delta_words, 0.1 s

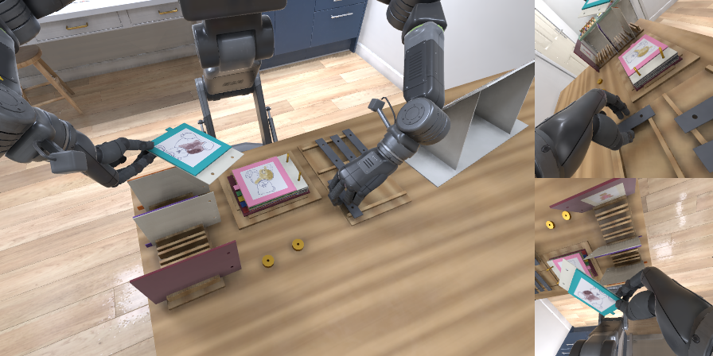R -219 365 353, 49 35 80, -19 94 -29, 0, tips 18 41 124, 25 55 127, 7 54 125, -10 43 56, -21 38 54. L 181 537 371, -2 100 -1, 91 2 41, 29, tips 15 -25 125, 24 -69 125, 6 -69 125, -10 -40 66, -21 -39 59. Base. Camera 556, 0 79 62, 100 0 0

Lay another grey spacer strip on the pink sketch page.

R right 0t502527487i496485494m498490494r500500499l501500500 L left 1 down 7 open 1t500500500i500500500m500500500r500500500l500500500 B500500500
